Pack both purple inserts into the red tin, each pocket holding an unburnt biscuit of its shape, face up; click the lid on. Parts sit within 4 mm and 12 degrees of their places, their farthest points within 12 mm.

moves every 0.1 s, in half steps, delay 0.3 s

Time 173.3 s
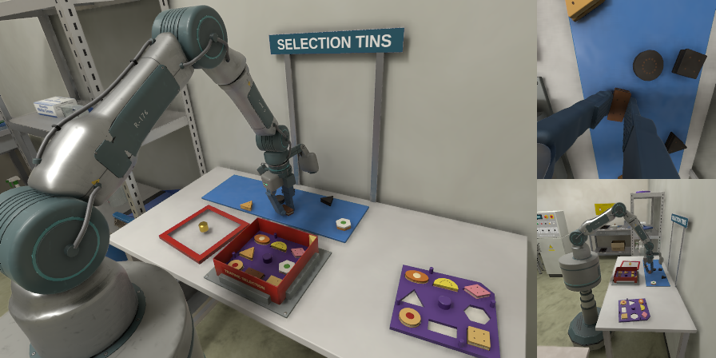C528 R496646474510599508578487561023e457508417

R540480437500492500500
R552490419500492500500
R557496412500492500500
R556498409500490500500
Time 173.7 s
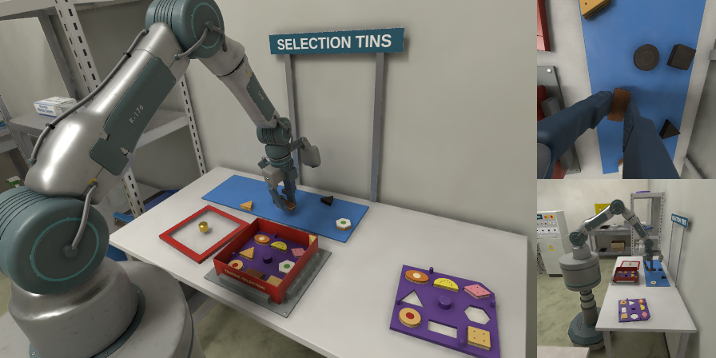C528 R498640471511599509577486562023e458502413

R555496410498490499500
R555496410498490499500
R555498410498490499500
R555498410500490500500
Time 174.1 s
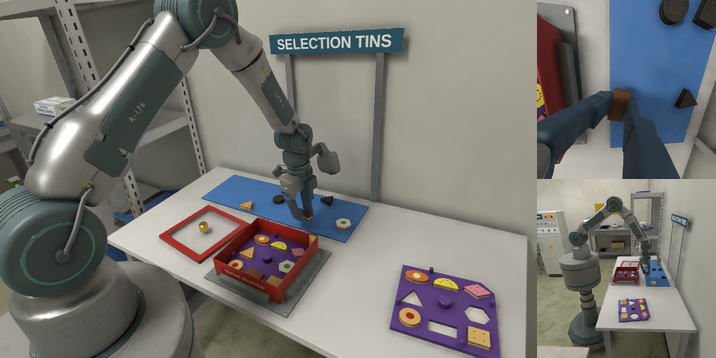C528 R509638454509599510573486567023e466498403

R556496412500490500500
R555496411499490499500
R555498410499490499500
R555498410500490500500
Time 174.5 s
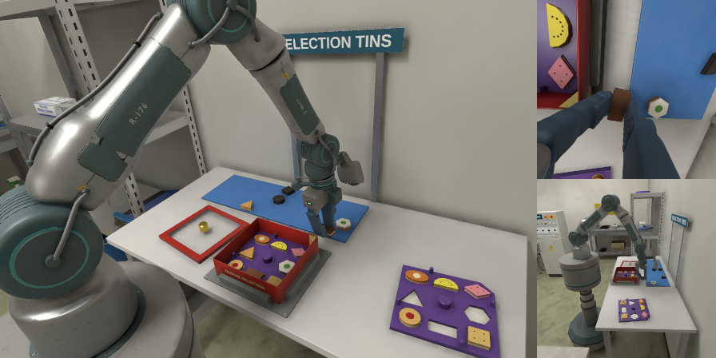C528 R523638432509599511567486573023e474496392

R556498409500490500500
R555496410499490498500
R556496411499490498500
R557496411499490498500
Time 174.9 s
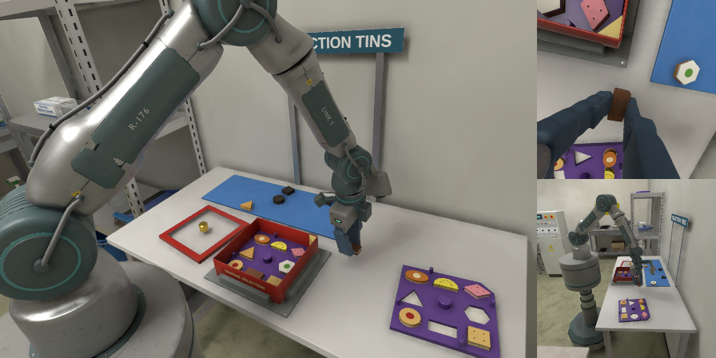C528 R535638413508599511561486578023e482496380

R555498410499490498500
R554498411499490498500
R555498412500490500500
R554498415500490500500
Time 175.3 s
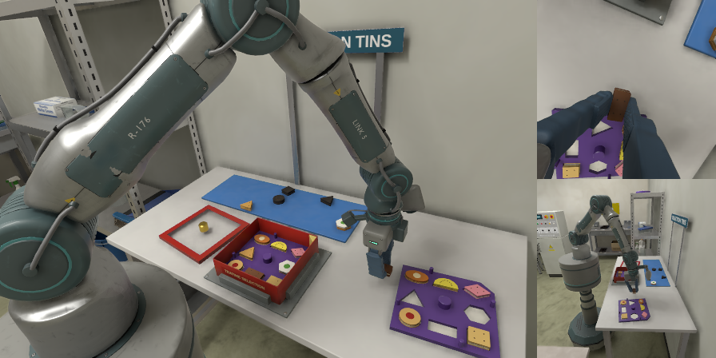C528 R548638394507599512555486583023e489498368

R547500422499492498500
R538500436499494498500
R528502450499494498500
R518504468
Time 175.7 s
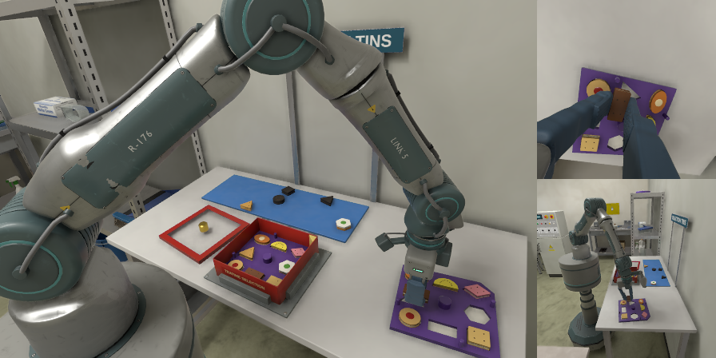C528 R560638375506599513548486587023e495502356

R509506483
R501504493
R498502497
hold
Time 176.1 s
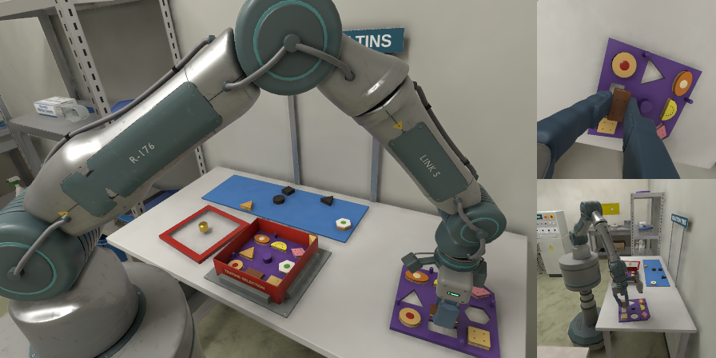C528 R567639364506599512544486589023e498506350

hold
hold
hold
hold
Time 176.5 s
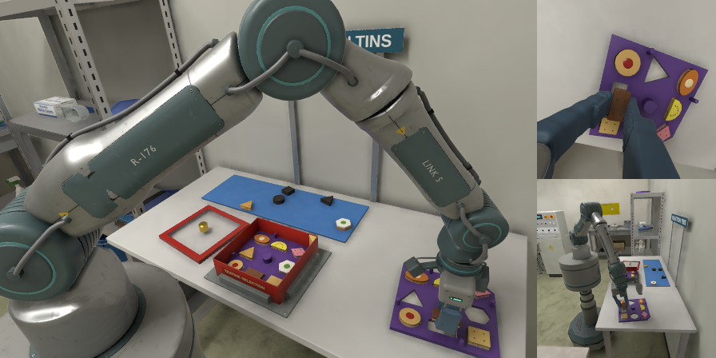C528 R567641363506599512544486589023e499507350

R498496501
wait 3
R495502498
R492508498
R493514499
R495516498
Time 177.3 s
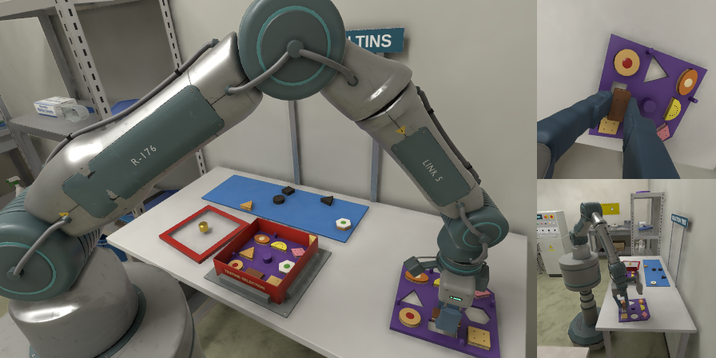C528 R568641363506599512544486589023e499507350

R496516498
R496514498
R497508499
hold
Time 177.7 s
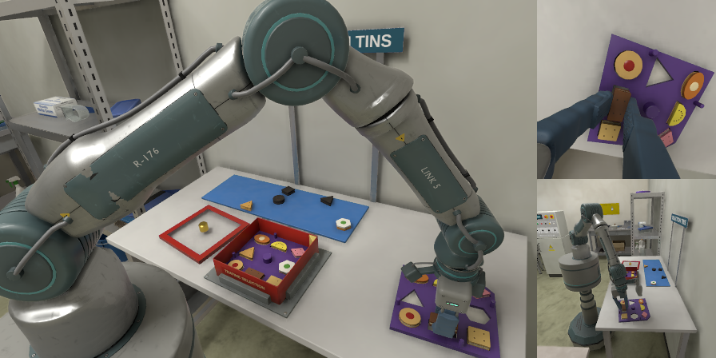C528 R567644363506599512544486589023e500508350

hold
R497498499
hold
hold
R499496498500498500510
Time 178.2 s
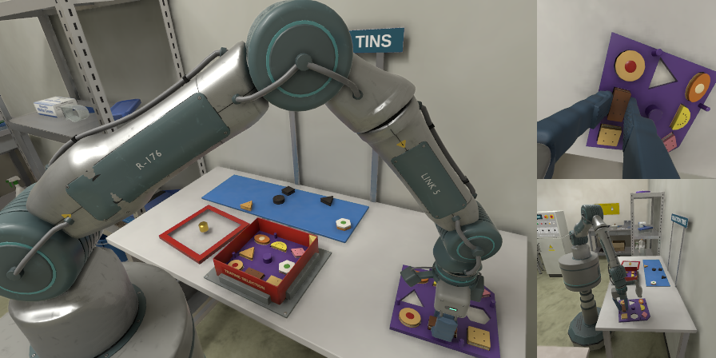C528 R567646363506599512544486589023e500510350

R499496498500498500503
R497496499
R497488499
R497476499
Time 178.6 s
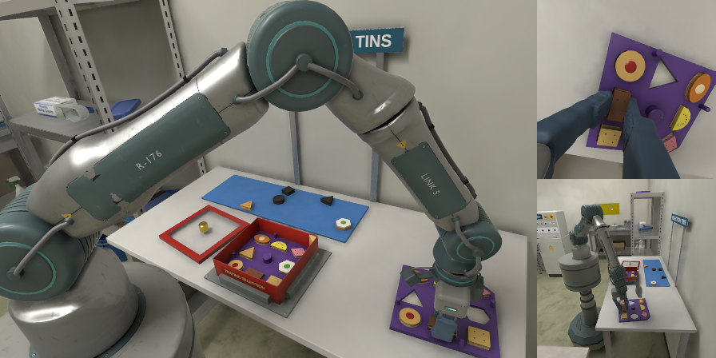C528 R566646363506599512544486589023e501510350

R497456499
R493442504
R480436518500496500500
R465442536500492500516
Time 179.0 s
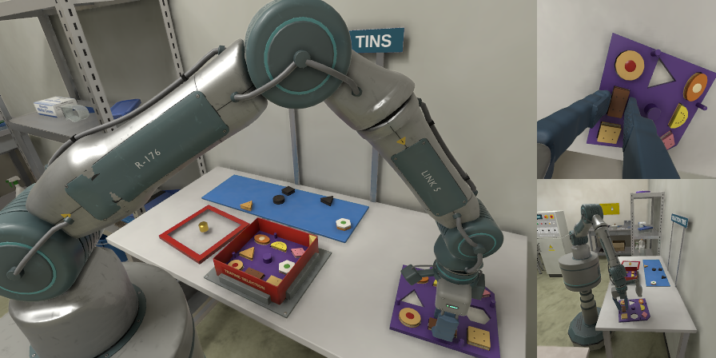C528 R567644363506599512543486589026e500509350

R447456558500488500500
R434474573499484503500
R428488580499482503500
R427494583498482501500
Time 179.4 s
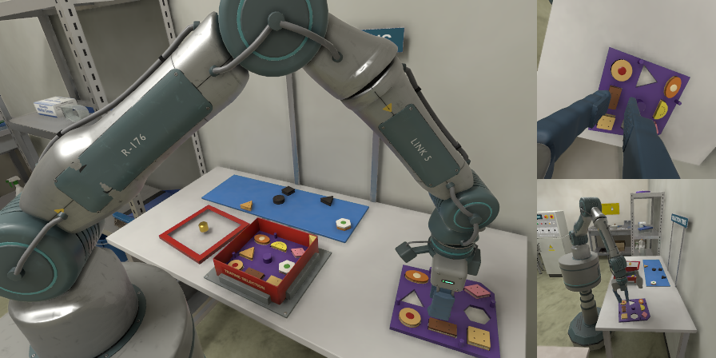C528 R563632367506599512541486590026e493499352

R425496582500482500500
R425498581501482502500
R425496581501482502500
R426498582501482502500
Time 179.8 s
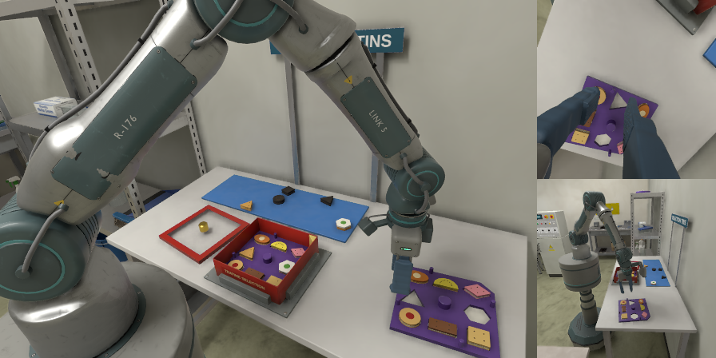C528 R549629384504599512529488595042e486492361

R426498582500482500500
R427496581500482500500
R425496580500482502500
R425498581500482502500
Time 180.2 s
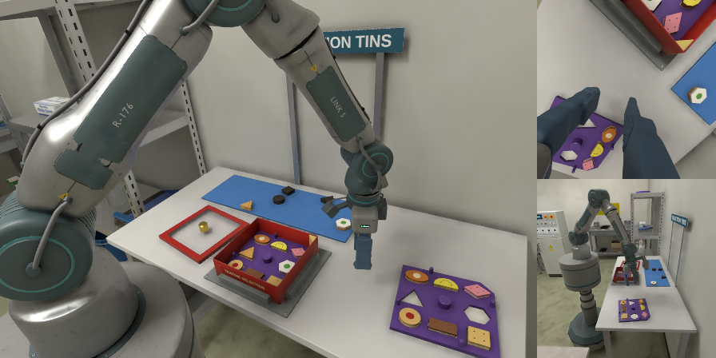C528 R535629400502599512518488598042e479489372

R426498582500482500500
R428496581500482500500
R427496581500482502500
R426498582500482502500
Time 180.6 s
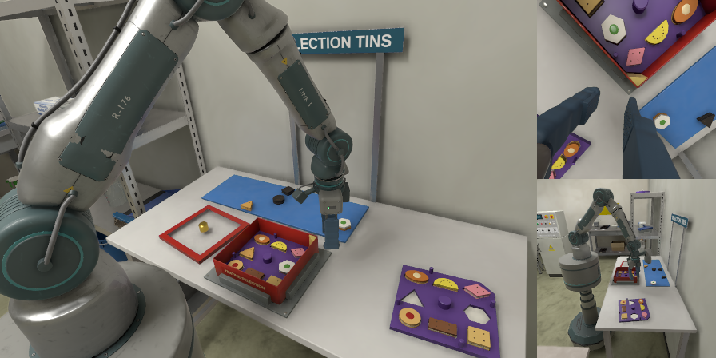C528 R517629420500599511503489599042e471487382

R425502581500482500500
R426504581500482500500
R425510581500482500500
R426514580500482500500
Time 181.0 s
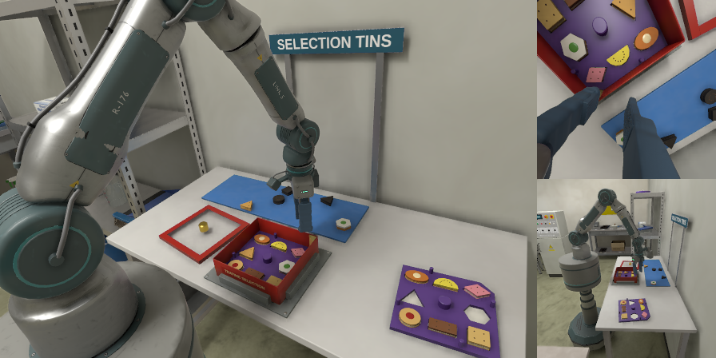C528 R502629438499600510489490599042e463488393

R427516580502482500500
R428516581502482502500
R428516581500482502500
R428516579500482500500
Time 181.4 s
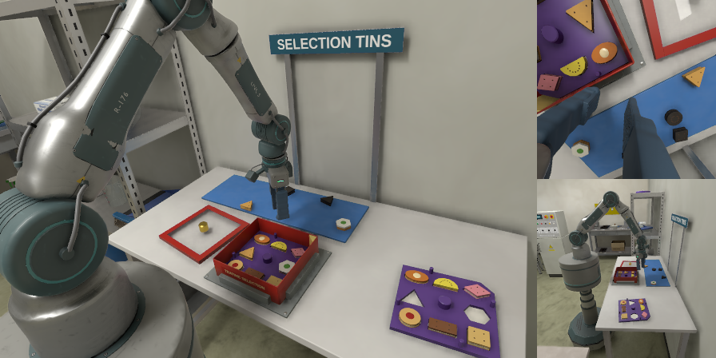C528 R486632456498600508476492597042e455491404

R432516574502484501500
R440514565502486501500
R454512551500488500500
R468508534500492500500
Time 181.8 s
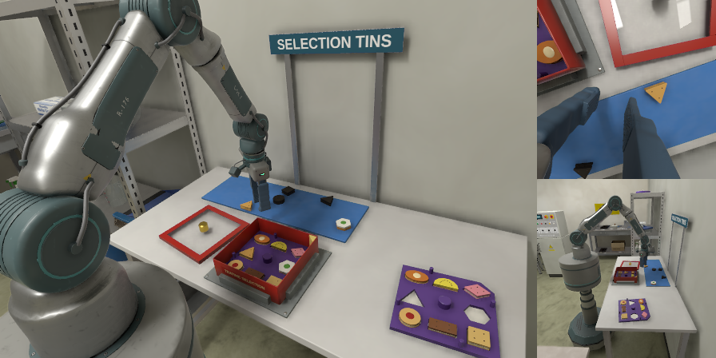C528 R473635472497600507465492593042e446498415

R483502519502496501500
R492500507502498501500
R497498501
hold
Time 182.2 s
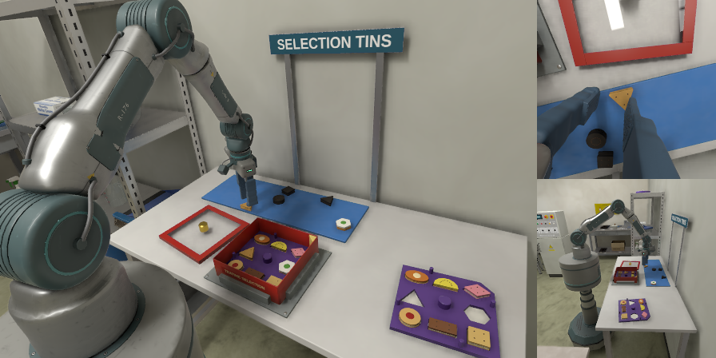C528 R461639486496600506455493589042e441503422

hold
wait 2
R501498498
R502498496
hold
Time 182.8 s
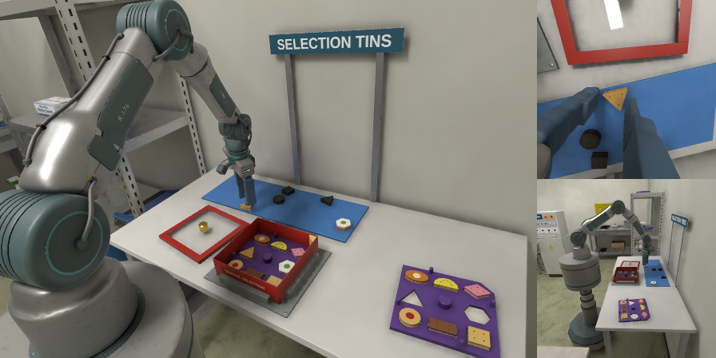C528 R460639487496600507454492589042e440504422

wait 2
R498506499
R498514499
R498522499
R499524497
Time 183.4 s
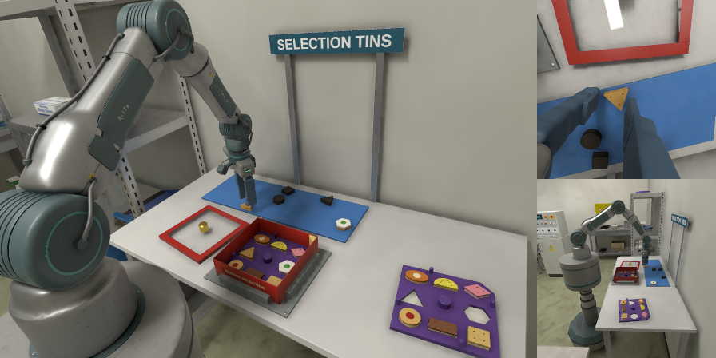C528 R460639487496600507454492589042e440504422

R499522497501500498500
R499514497
hold
R499500497
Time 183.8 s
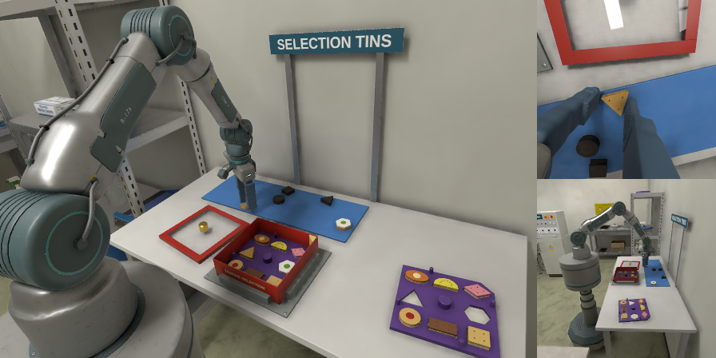C528 R460644487496600507454492589042e441507424

R500498500502500501491
hold
R499498497500500500500
hold
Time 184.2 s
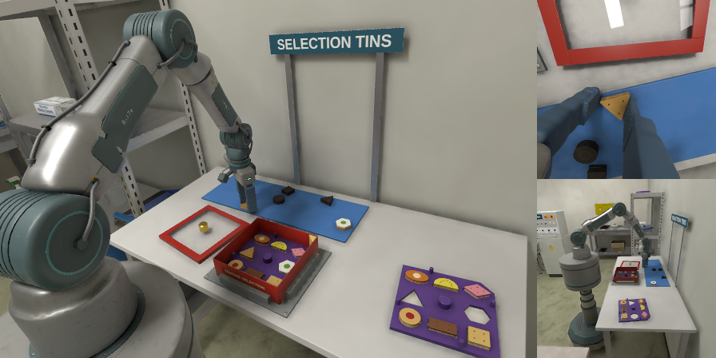C528 R460646487497600507454492589042e441508425

R499496497
R499490497
R501478498
R502456496
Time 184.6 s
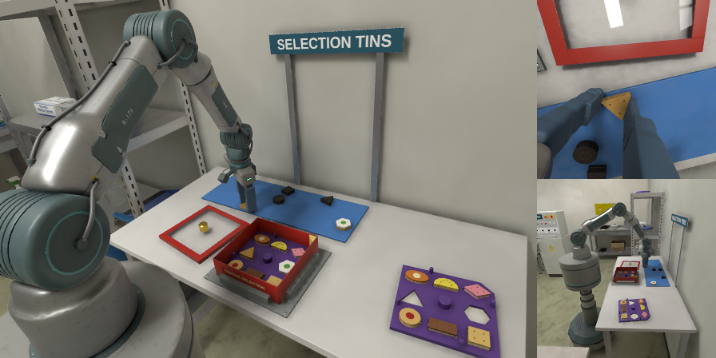C528 R460646487496600507454492589037e441508425

R507440490
R525436472
R542440454500498500500
R560456435
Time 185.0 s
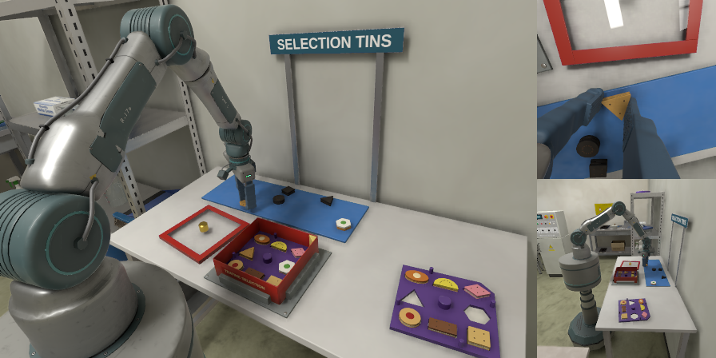C528 R460642487497600508454492589037e440505423

R568472424499498502500
R572488420497498501500
R573494420498498499500
R571498419
